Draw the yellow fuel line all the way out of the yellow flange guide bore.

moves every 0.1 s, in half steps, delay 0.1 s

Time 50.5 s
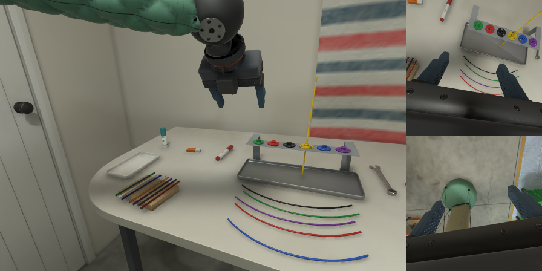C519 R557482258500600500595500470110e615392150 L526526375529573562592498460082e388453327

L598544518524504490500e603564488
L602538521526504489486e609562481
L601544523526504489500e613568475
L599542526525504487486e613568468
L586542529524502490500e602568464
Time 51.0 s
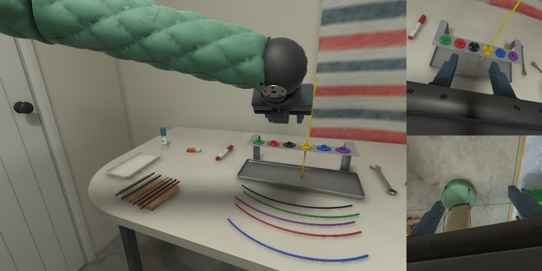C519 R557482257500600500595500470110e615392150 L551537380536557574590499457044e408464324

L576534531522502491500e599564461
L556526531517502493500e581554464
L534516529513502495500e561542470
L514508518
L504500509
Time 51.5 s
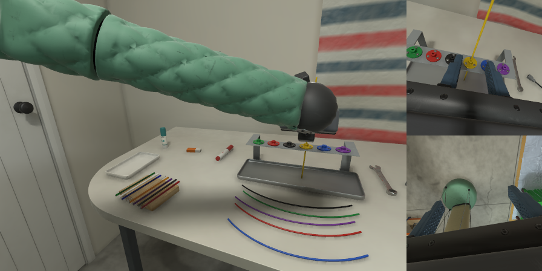C519 R557482257500600500595500470110e615392150 L567546388540543581589500455040e427477317

hold
L497496497502500499500
hold
L497498499
hold
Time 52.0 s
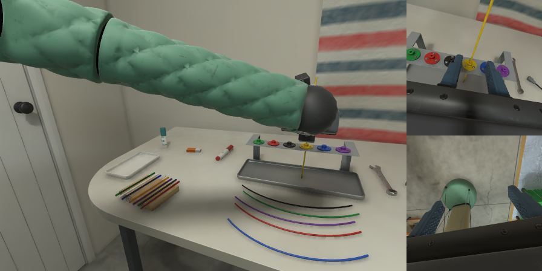C519 R557482257500600500595500470110e615392150 L567546388541542581589500455040e428478317

L502502510499500498500
L511512528499500498490
L517518541
L520520544500500500480e566532462
L517514536e567526463
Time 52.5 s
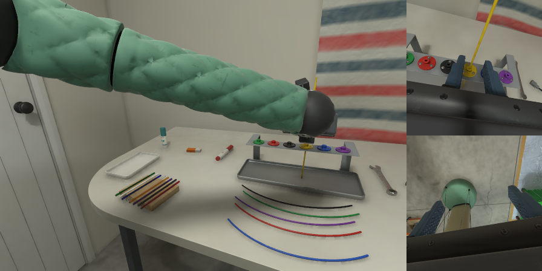C519 R557482258500600500595500470110e615392150 L571550396541542581589500455020e435482313

L510508524
L501502513
hold
hold
L497494497500500500480
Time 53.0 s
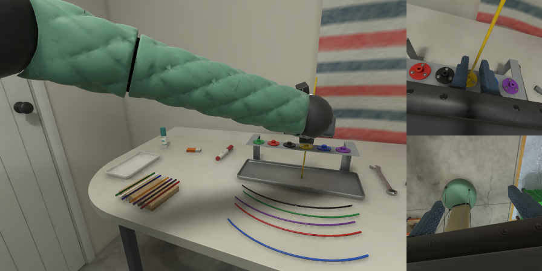C519 R557482257500600500595500470110e615392150 L573552400541542581589500455020e439483311

hold
L499496498
hold
L498494496
L497480499
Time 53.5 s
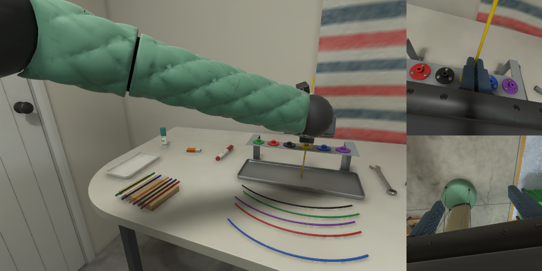C519 R557482257500600500595500470110e615392150 L573552400541543581589500455003e439483310

L498464501
L498442501
L498428501e515472500
L499414503e513460501
L498406505e516458502
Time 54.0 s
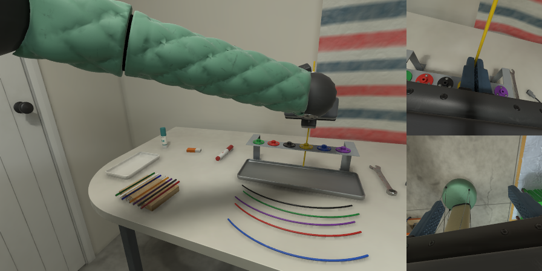C519 R557482257500600500595500470110e615392150 L574537401541542581589500455003e437474313

L500408504e510462498
L499416503e516470498
L498430501e520476496
L496448502
L496472502
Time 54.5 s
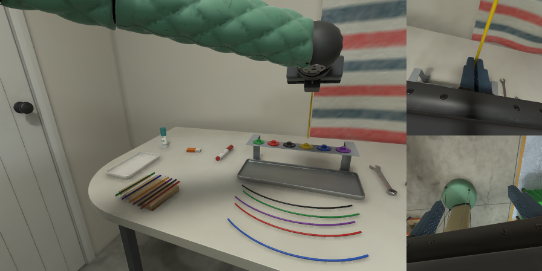C519 R557482257500600500595500470110e615392150 L574518402541543581589500455003e434463316

hold
hold
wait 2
L496496495
L493494494
L494492496
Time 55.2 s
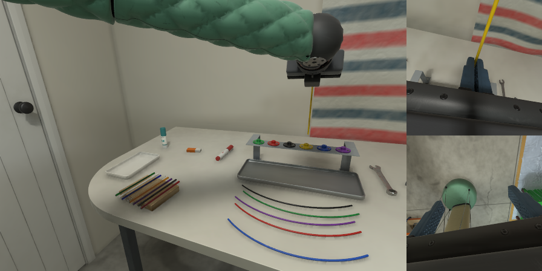C519 R557482257500600500595500470110e615392150 L574517402541542581589500455003e434462316

L495494498
hold
hold
L492496497
L474498494493498503500
L450498490484496504500
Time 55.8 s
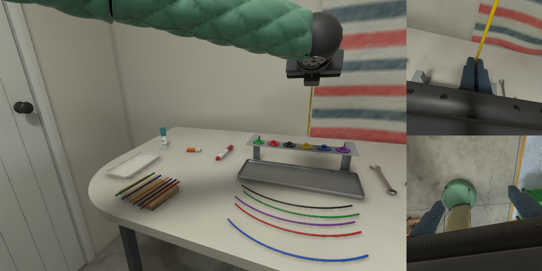C519 R557482257500600500595500470110e615392150 L573516401541543581589500455003e433462316

L426502488475496508500e459488517
L408506486470496510500e443482519
R495496498 L395508483466496512500e438486522
L392514480462496513500e439492519
L392522480460496514500e442502516
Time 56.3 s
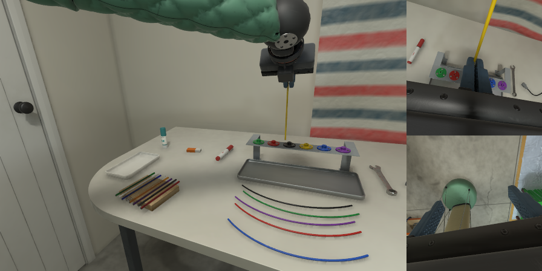C519 R557482257500600500595500470110e615392150 L554518399534562571591497459003e416456323

Re502498514 L392526480462496513500e444506512
R499498498 L394536479462496513500e448516511
L396540480462494513500e456526508
L401550480461494516500e462532503
L405558481461496516500e475538502
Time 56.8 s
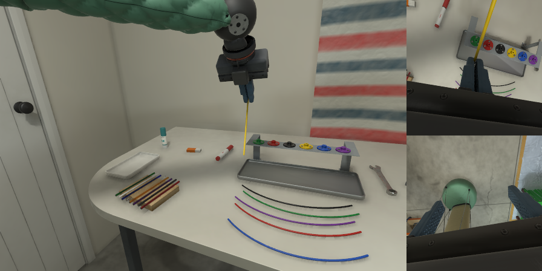C519 R557483257500600500595500470110e615393150 L527527394523585547593495464003e395456327

L414570480462496513500e480546500
L422578480462494513500e497552497
L433588480462494513500e516562496
L445590482462496513500e532568493
L456598483462496513500e547572489
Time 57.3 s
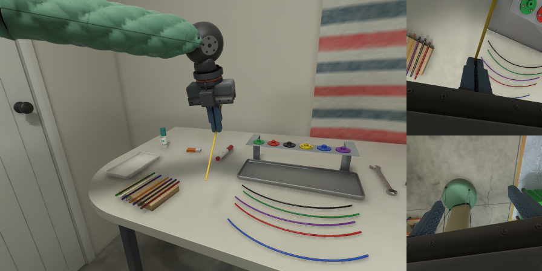C519 R557482257500600500595500470110e615393150 L504549388508599512595496470003e388469327

L466600486464494513500
L473598487465494515500
L479596487465496515500
L486584488470496512500
L489574489476496510500e609562461
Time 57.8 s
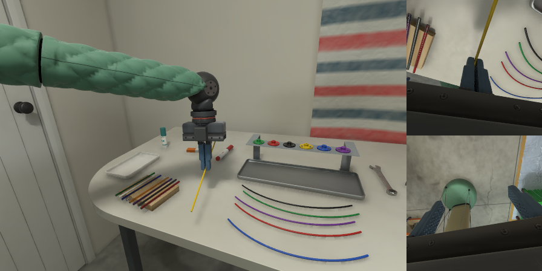C519 R557482258500600500595500470110e615393150 L497573386497598482597498475003e399484323

L492558492487498505500e589548465
L494540496496500502500e567534472
R495496498 L495524498
L497512497
L497504497
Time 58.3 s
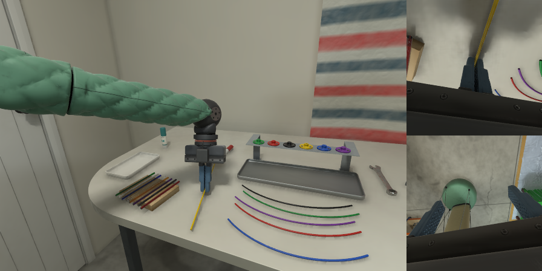C519 R557482257500600500595500470110e615393150 L496588385493595470597500477003e412493318

hold
L497498499
hold
hold
R497496497 L497494497
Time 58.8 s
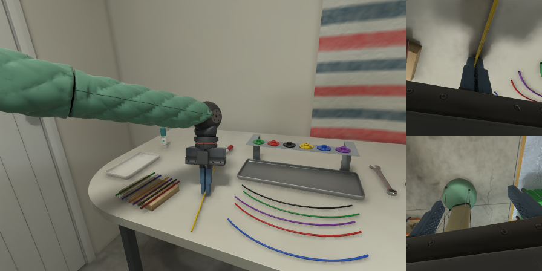C519 R557483258500600500595500470110e615393150 L496589385493595470597500477003e412494318

L497494497500500500533
hold
hold
hold
hold
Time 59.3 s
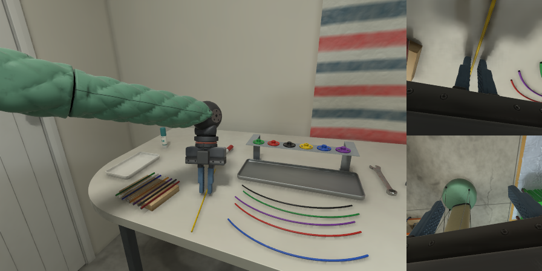C519 R557482257500600500595500470110e615393150 L496589385493595470597500477034e412494318

hold
L497494497
L497478497
L497456497502500499539
L497426497
L497408497500500500540
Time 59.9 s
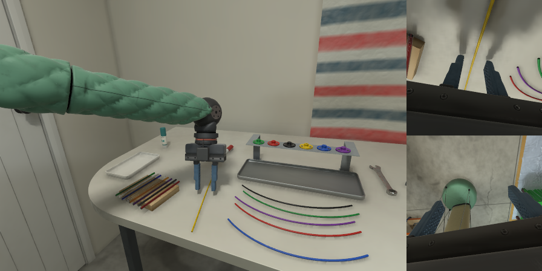C519 R557483258500600500595500470110e615393150 L496585385493595471597500477039e410492319

L497398499500500500540e502454510
L498404496497500499531e508456508
L497422499
L497446499
L497472497500500500500
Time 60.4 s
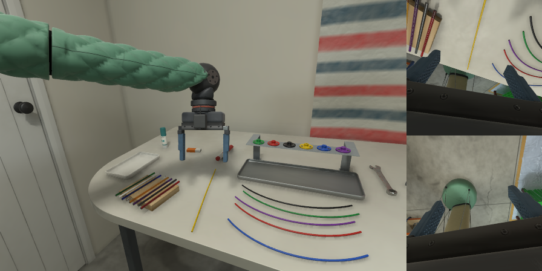C519 R557482257500600500595500470110e615393150 L496561384493595470597500477110e402478324

hold
hold
hold
hold
hold
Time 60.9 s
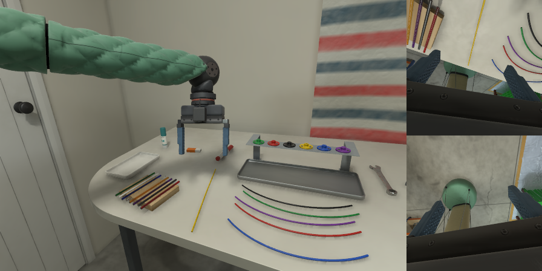C519 R557482258500600500595500470110e615393150 L496559385493595470597500477110e401478324

hold
hold
hold
hold
hold
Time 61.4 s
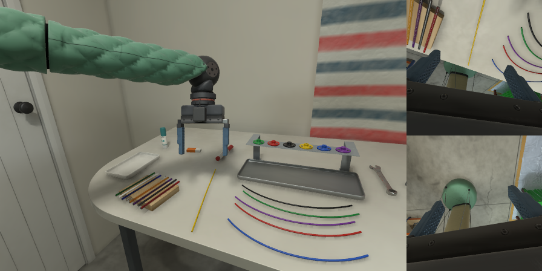C519 R557482257500600500595500470110e615393150 L496559385493595470597500477110e401478324

done
